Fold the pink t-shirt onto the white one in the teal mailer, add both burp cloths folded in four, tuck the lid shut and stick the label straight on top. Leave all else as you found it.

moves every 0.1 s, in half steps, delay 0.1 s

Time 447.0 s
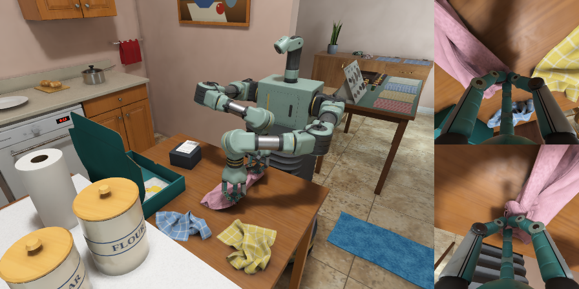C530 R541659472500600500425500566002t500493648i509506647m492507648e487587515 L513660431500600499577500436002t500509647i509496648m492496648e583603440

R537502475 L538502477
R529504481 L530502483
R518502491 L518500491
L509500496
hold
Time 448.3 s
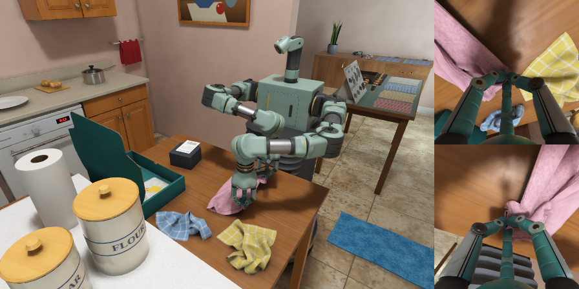C530 R549659466500600500425500566002t500493648i509506647m492507648e494588510 L520661425500600500577500436002t500509647i509496648m492496648e590604437

hold
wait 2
R496496504 L498496505
R491492509 L495496507
R482490513 L487496511
R476490519 L484496513
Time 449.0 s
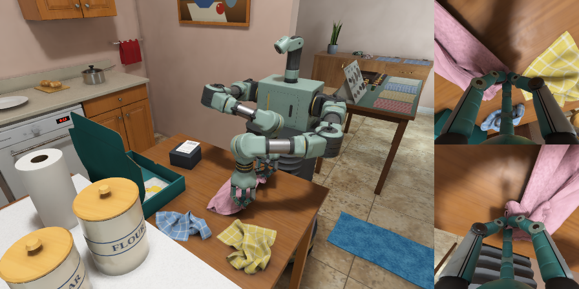C530 R548659467500600500425500566002t500493648i509506647m492507648e494588510 L520661426500600500577500436002t500509647i509496648m492496648e590603437

R472492521 L480496514
R471494523 L480496514
R471496523 L479498515
R470498524 L480498514
R471502521 L479502513
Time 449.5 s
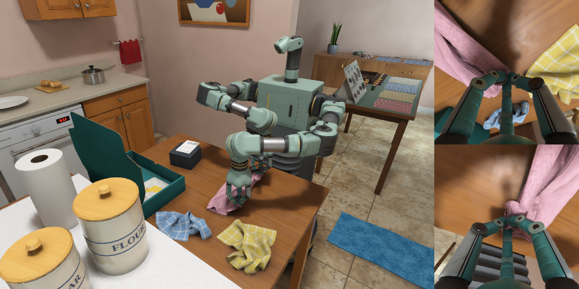C530 R542658471500600500425500566002t500493648i509506647m492507648e489587514 L516661428500600500577500436002t500509647i509496648m492496648e586603439

R471506521 L481504512
R474512520 L481508512
R476516519 L483512511
R479522517 L485516510
R482524513 L489518505
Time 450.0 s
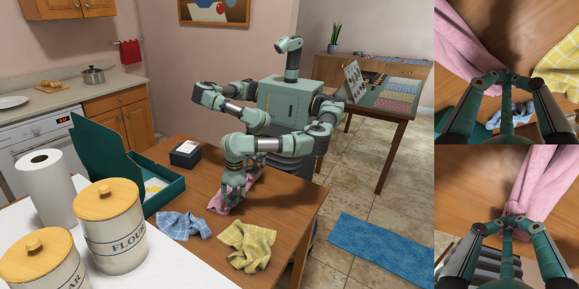C530 R536660475500600500425500566002t500493648i509506647m492507648e483588518 L511663430500600500577500436002t500509647i509496648m492496648e582604441

R486524512 L493516504
R490518507 L496514504
R496510504 L497508504
R499504503
hold
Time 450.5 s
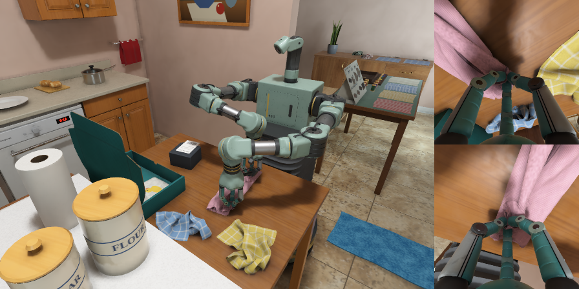C530 R534665476500600500425500566002t500493648i509506647m492507648e481590519 L510666431500600500577500436002t500509647i509496648m492496648e580606442

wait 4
L503498501
hold
hold
hold
Rt500532477i466480468m536477465 Lt500469478i462521465m537521465
Rt500519485i476486480m525483478 Lt500481486i473514478m526514478
Rt500497496i497498495m502496494 Lt500502496i496501494m503501494
Rt500483499i512507500m487506499 Lt500516499i512492498m487492498
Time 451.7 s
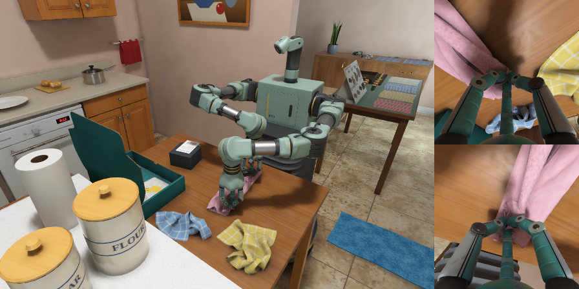C530 R534665476500600500425500566003t500492647i509505646m492506647e481591519 L510666430500600500577500436003t500509647i509496647m492496648e580607442

Rt500481500i514509501m484508500 Lt500518501i515490500m485490500
Rt500483501i515510502m483510501 Lt500516501i516489501m483490501
Rt500494500i507504501m492504501 Lt500505501i507495501m492495501
Ri501501500m499501500 Li501499500m498499500
Rt500502500 Lt500498500m501501500
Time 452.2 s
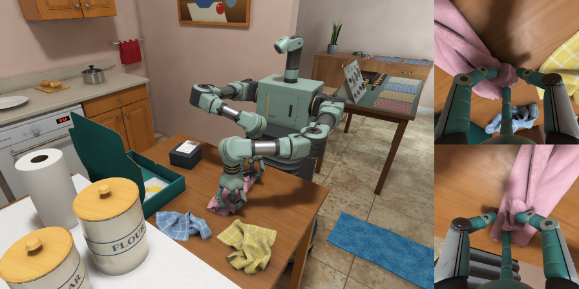C530 R534665476500600500425500566039t500472646i524514647m476514647e481591519 L510666430500600499577500436039t500528647i524486646m476486646e580607442

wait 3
R499498503
R496498506 L496500506
R491500509 L490502512
R487502513 L481504516
R480504519 L474506520
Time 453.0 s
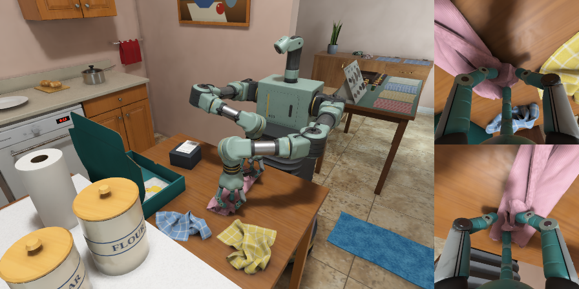C530 R533665477500600500425500566036t500474646i523513646m477513646e480591520 L509666431500600500577500436036t500526646i523487646m477487646e579607443

R477504521 L469506522
R475502521 L468504525
R477494521 L469496522
R479486520 L472488521
R479476517 L481476516t500497499i497502499m503501499
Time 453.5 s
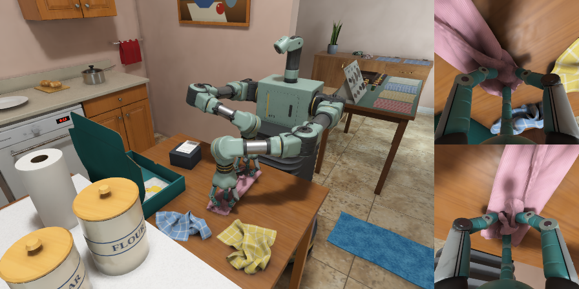C530 R529666480500600500425500566036t500474646i523513646m477513646e476591524 L503668435500600500577499436036t500526646i523487646m477487646e573608447

R480468514500502500500 L487470511t500494498i493504498m507504498
R481464512500504500500 L496464506t500493498i491505497m509505497
R482462509 L502464504t500503501i502499501m498499501
R482462509500504500500 L504464500t500505502
R481462507500506500500 L506464499
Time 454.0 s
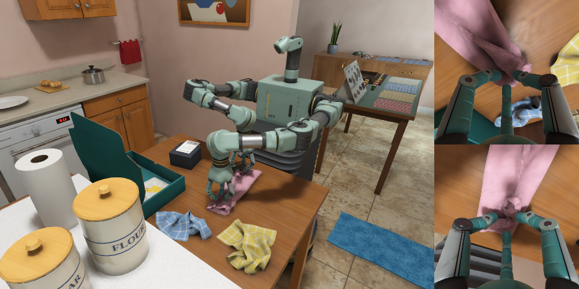C530 R524660483500600500426501567036t500474646i523513646m477513646e473587529 L500662437500600499577499436023t500521645i516490644m483490644e570604449

R480462505 L508464498
R479464504501506502500 L510462497
R479462502501506502500 L513462494
R480464501 L516464492
R482470500500504500500 L516470492
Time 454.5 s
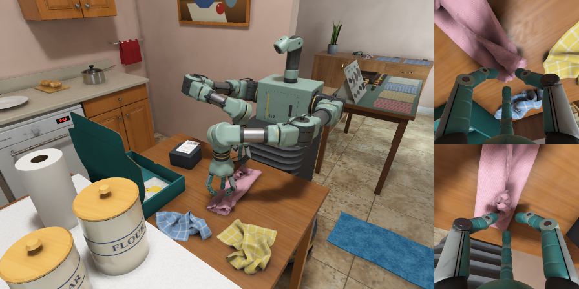C530 R520653484500600500429500570036t500474646i523513646m477513646e471582533 L501655436500600499577500436035t500526647i522487646m478487646e571599449

R487476500 L514476493
hold
L506492499
hold
hold
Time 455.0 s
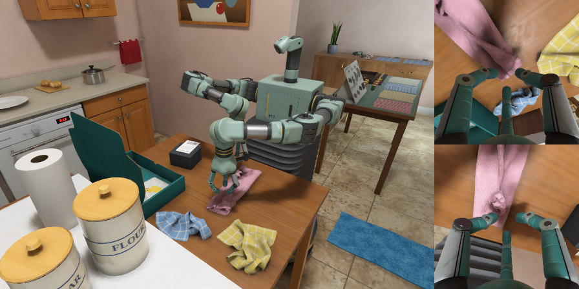C530 R517649484500600500430500571036t500474646i523513646m477513646e470580535 L503651434500600499577500436035t500526647i522487646m478487646e572597448

R500496500500502500500t500498500i501500500m499500500 Lt500501500i501499500
R487498497500506500500t500496500i503502500m497502500 L506498499501498502500t500504500i504498500m496498500
R472498494499514498500 L511498495502496504500t500504500
R452500488498524496500 L519498488505494506500
R436500483497530495500 L522500487507492510500
R428500476496536493500 L524500486507492510500
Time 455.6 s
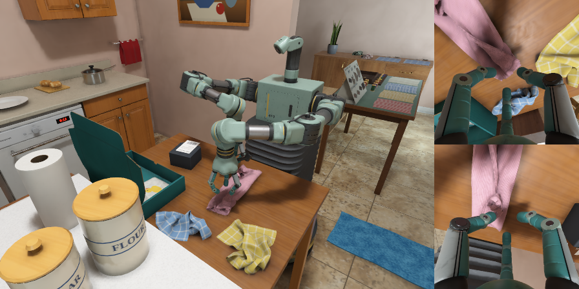C530 R513649483501600499435501576043t500470646i525515646m475515646e469580537 L504651433499600500578501438043t500529647i525485646m474485646e574597446

R429502471496538493500 L523502484508490512500e535526476
R436502465496538493500 L521502485507490510500e530526480
R444504459496538493500 L521502487507490510500
R452504448496538493500 L517504489507490510500
R460506437498536492500 L515506490507490510500
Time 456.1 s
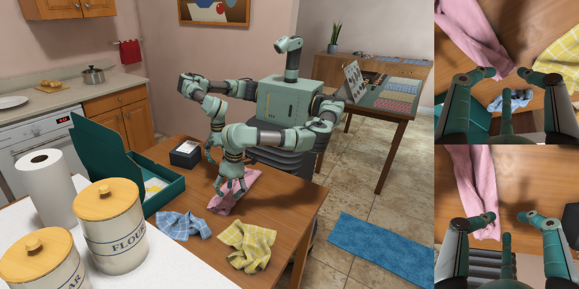C530 R499650476506600496457506590043t500470646i526515646m474515646e465584541 L508652430491599506582510443043t500530647i526485646m474485646e582601441

R464508428498534492500 L513510494506490508500
R466512423500530491500 L513510494504490509500
R468516422500530491500 L511512495504490507500
R467518420500528491500 L509514496504490507500
R468524422500528491500 L507518496504490507500
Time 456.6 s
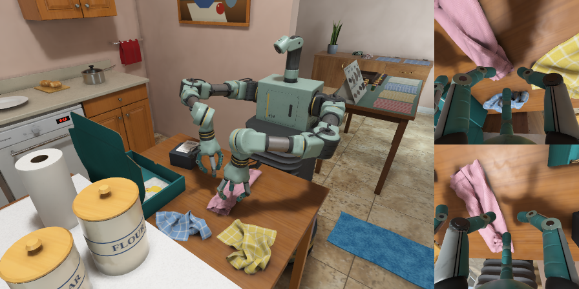C530 R491652462511599494480508598043t500470646i526515646m474515646e468589534 L510654428485598509585518450043t500530647i526485646m474485646e588606438

R473530424498526492500 L504522500504492507500
R488538428499520494500 L500528504503494505500
R504542431 L496532506
R515540445 L494530510
R520534459 L494526510
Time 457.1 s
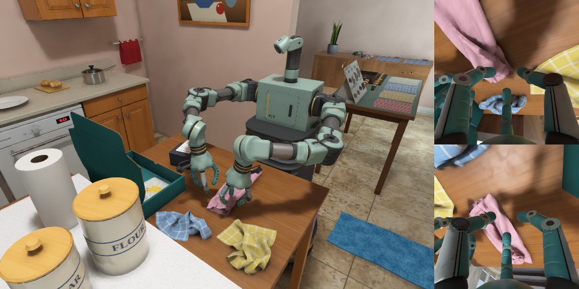C530 R486659445516598493496508600043t500470646i526515646m474515646e478596521 L510660428480598510586522455043t500530647i526485646m474485646e591611436

R515520477
hold
hold
R502498504
hold
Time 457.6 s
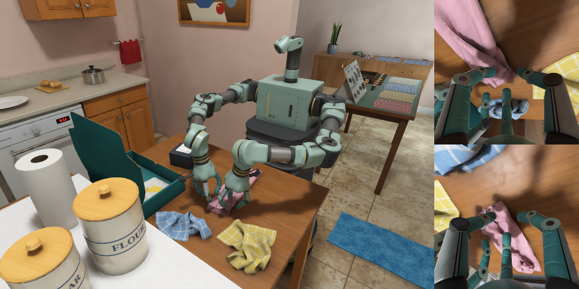C530 R489664440516598492497509600043t500470646i526515646m474515646e484600515 L509663429480597510586522455043t500530647i526485646m474485646e590613437

L501498502
R502500504 L501500502
R503504505 L500504504
R504512504 L500512504
R505518506 L499520507
R505524506 L499524507
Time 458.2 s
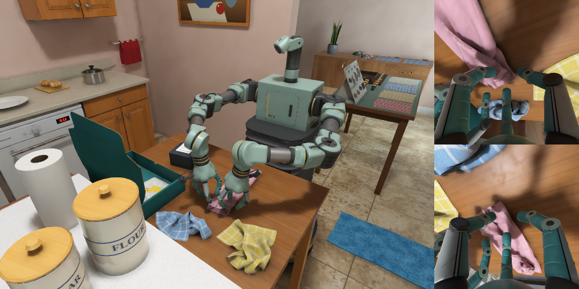C530 R489665440516598492497509600043t500470646i526515646m474515646e483601515 L509665429480597510586522455043t500530647i526485646m474485646e590614437

R505526506 L500526509
R504526504 L499524507
R504520504 L499520507
R504514504 L500514504
hold
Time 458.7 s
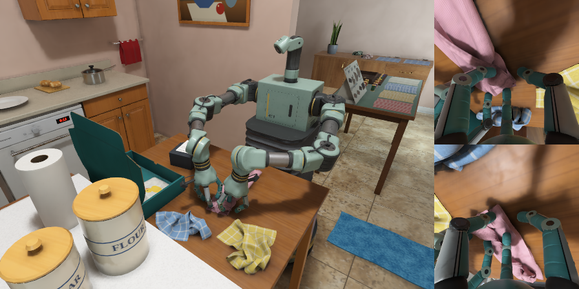C530 R490671440516598492497509600043t500470646i526515646m474515646e483604516 L508670430480597510586522455043t500530647i526485646m474485646e590617438

hold
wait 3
Rt500504500i496497500m504497500 Lt500495500i496502500m504502500
hold
Rt500504500 Lt500495500
Rt500504500i496498500m504498500 Lt500495500i496502500m504502500
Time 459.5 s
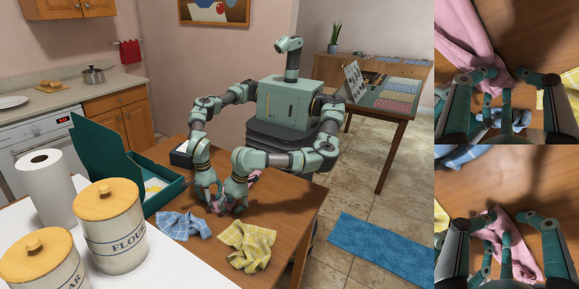C530 R490671440516598492497509600038t500473646i523513646m477513646e483605516 L508671430480597510586522455037t500526647i523486646m476486646e590618438

Rt500504500i496498500m504498500 Lt500495500i496502500m504502500
Rt500504500i496498500m504498500 Lt500495500i496502500m504502500
Rt500504500i496498500m504498500 Lt500495500i496503500m504502500
Rt500504500i496498500m504498500 Lt500495500i496503500m504502500
Rt500504500i496498500m504498500 Lt500495500i496503500m504502500
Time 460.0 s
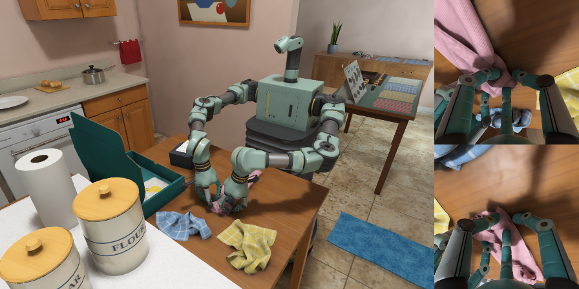C530 R490671440516598492497509600026t500479646i518510646m482510647e483605516 L508671430480597510586522455025t500519647i519489646m481489646e590618438

Rt500504500i496497500m504497500 Lt500495500i496502500m504502500
Rt500504500i496497500m504497500 Lt500495500i496502500m504502500
Rt500504500i496497500m504497500 Lt500495500i495503500m504503500
Rt500504500i495498500m505498500 Lt500495500i495503500m504503500
Rt500504500i495498500m505498500 Lt500495500i495503500m504503500
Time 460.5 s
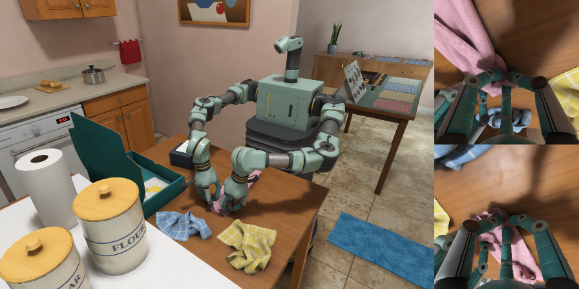C530 R490671440516598492497509600013t500485646i512507647m488507647e483604516 L508671430480597510586522455012t500511647i514492647m487492647e590618438

Rt500505500i495498500m505497500 Lt500494500i495503500m505503500
Rt500505500i495497500m505497500 Lt500494499i494503499m505503499
Rt500505500i495497499m505497499 Lt500492499i493504499m506504499
Rt500506500i494496499m506496499 Lt500497498i493505498m503502498
Rt500507499i493496498m507496498 Lt500485492i483511489m517510490
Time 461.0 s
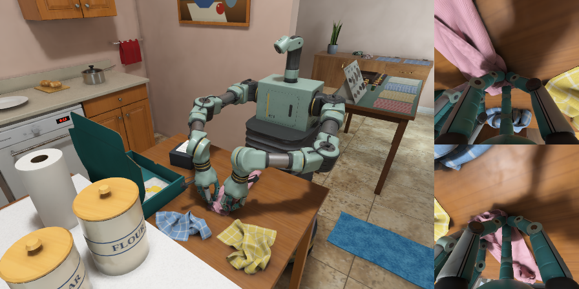C530 R490671440516598492497509600003t500490647i508505648m492505648e483604516 L509671430480597510586522455005t500507649i510494649m489493648e590618438

Rt500504498i495497497m505497497 Lt500473482i469518475m531518476
Rt500516491i480488487m520488487 Lt500465474i461523461m539523463
Rt500527482i468481472m533481472 Li462523462m538523464
Rt500534476i460477461m540477461 Lt500466475
Li463522463m537523465
Rt500533476i462477462
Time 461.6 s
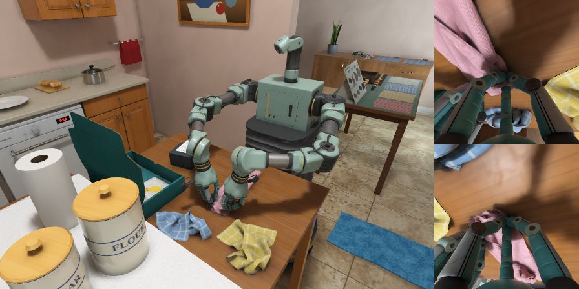C530 R490671440516598492497509600000t500492648i504505648m494504648e483604516 L509671430480597510586522455002t500506648i508494648m491493647e590618438

R502500504
L500500504
hold
R504498503
R503500501
L501500502
hold
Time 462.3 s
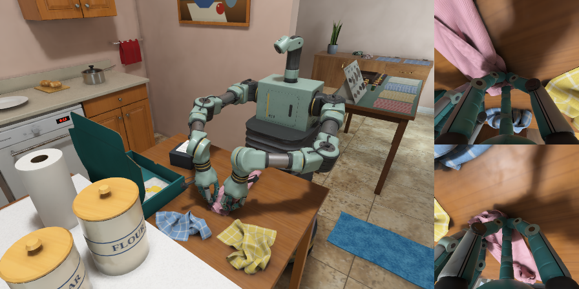C530 R490672440516598492497509600000t500492648i504505647m494504648e483605515 L508671430480597510586522455002t500506648i508494648m491493647e590618438

R502500504 L501500502
hold
L499500503
R502500504
hold
hold
L501500502
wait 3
Rt500529479i468478468m535479466 Lt500470478i466521468m534521469
R503500501t500515489i483487484m520488483 Lt500488489i482511484m518512485
Rt500497497i504499496m499500495 Lt500509497i504499496m497500497
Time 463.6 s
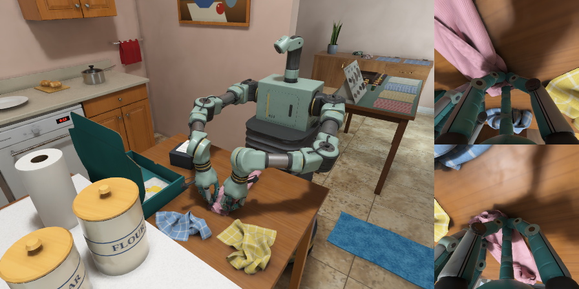C530 R490672440516598492497509600000t500492648i504505647m494504648e483605515 L508671430480597510586522455002t500506648i508494648m491493647e589618438

Rt500491499i512504499m491505498 Lt500516499i512494499m489495500
R502500504t500490500i513504500m490505499 Lt500517500i513492500m487494501
Ri511504502m491505501 L502498504t500511501i513492502m489494502
Rt500497500i504502501m496502501 Lt500504501i509494501m496498501
hold
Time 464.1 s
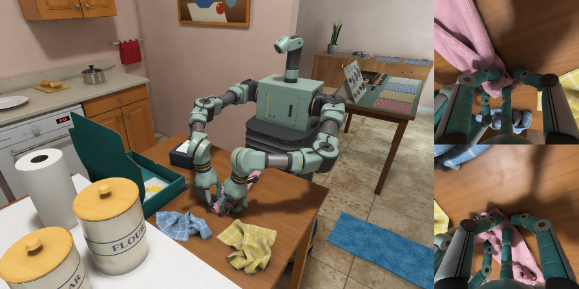C530 R490672440516598492497509600020t500481646i516508646m485509646e483605515 L508672430480597510586522455031t500523646i521488646m480488647e589619438

Rt500503499i498499499m502499499 Lt500499500i497502499m505503498
Rt500506498i493496497m507496497 Lt500494498i488507496m511506495
Rt500510496i488494494m512493494 Lt500489495i482511493m516509492
Ri490494495 Lt500491496i486508494m512507494
R500486504t500504499i495497498m505497498 L501486502t500496499i494503498m504502499
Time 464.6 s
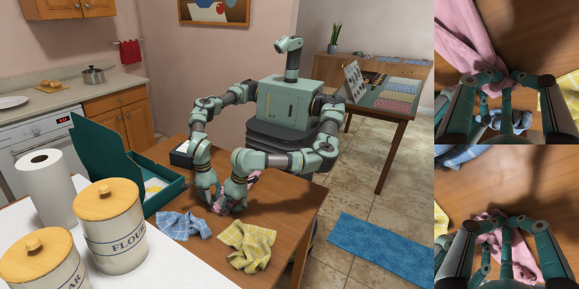C530 R490672440516598492497509600004t500489643i508504642m492505642e483605515 L508672431480598510586522455009t500515643i511493642m491495641e589619438

R500466504t500500501i500500501m500500501 L503470501t500501502i500499502m499499502
R498446505499496503500t500499501i501501501m499501501 L509446496499504498500t500503503i502498503m497497503
R498430505500492504500t500499501i502501501m498501501 L522420491498510496500i503498502
R497430504503486505500t500498501i502502502m498501502 L542408481495516494500m498498502
R498442501503482505500i503502502m497502502 L566410471493522490500t500506502i507496503m491495503
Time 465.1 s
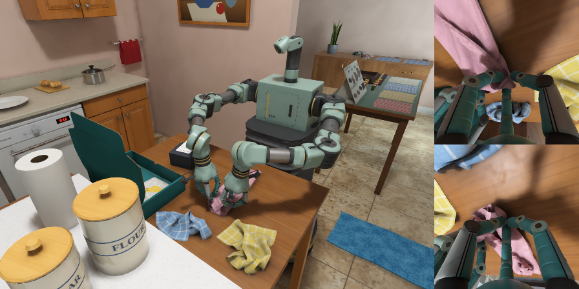C530 R489664440515599492494509599006t500488645i509505643m491505644e483601516 L510663429482598510585521452013t500516645i513493644m489494644e590614437

R501458497504480507500t500494502i506504503m494504503 L585426464492524488500t500507501i507496502
R503474496502478508500 L599442461494526487500
R505484493503476510500m496502501 L608454466495526489500
R507490492503476510500 L614464472493524490500
R513492489503476510500 L618470481493522490500m499499500
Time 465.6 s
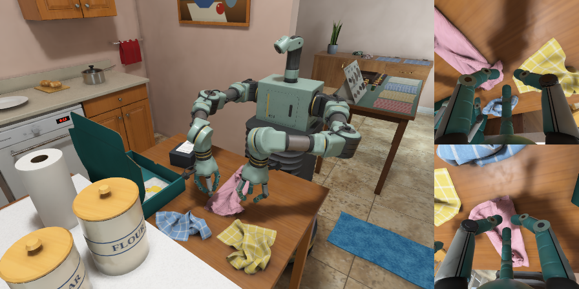C530 R489658439510599496479506598019t500483647i515509647m485509647e488595512 L528650422490599507577512437029t500523646i520489646m481489647e601601433

R516494487502478508500 L621474486494520492500
R518494487500478509500 L622480493494518492500
R518496487500480509500 L622482497494518492500
R518496487500480509500 L622486502494518492500
R517496489502480508500 L623488503494518492500
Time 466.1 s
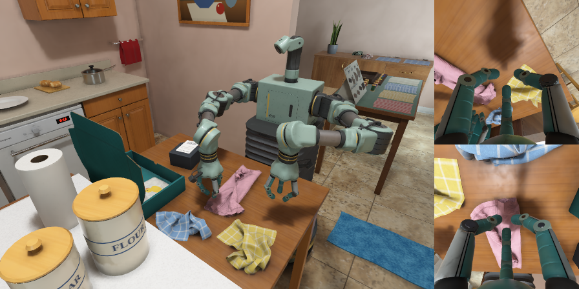C530 R492657435504600499463503593019t500482647i515509647m484509647e496595507 L553646418496600503568505427030t500523646i520488646m480488647e622596429

R514498493502480508500 L623492505494520492500
R511498495501484506500 L623494508495520494500
R510500497500488504500 L622496511498522496500
R508500498499490503500 L622496515499520498500
R507500501500492500500 L622498520502520499500
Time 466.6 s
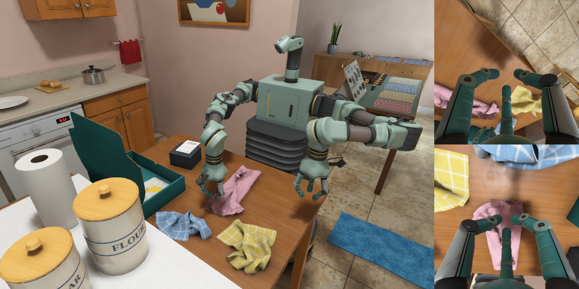C530 R495657432500600500453500588019t500482647i515509647m484509647e504596503 L578645419500600499557500418030t500523646i520488646m480488647e645594431

R507502501500492500500 L621500522500520500500
R507502501 L621500527500522500500
R506504504500494500500 L620502529499522498500
R504504504500494500500 L609502530501520497500
L590502529501516497500
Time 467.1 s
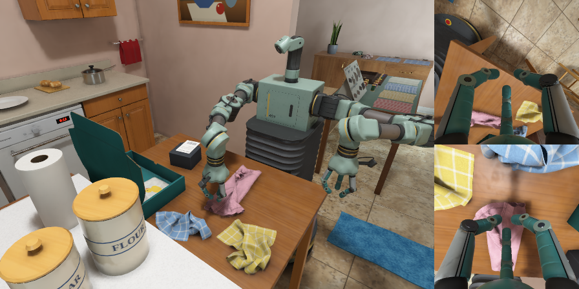C530 R496658431500600500448500586019t500482647i515509647m484509647e509598501 L604646423499600499544500410030t500523646i520488646m480488647e669596439

R501502506498496501500 L563502522
R502500508 L534500514500506500500
R502498508
hold
hold
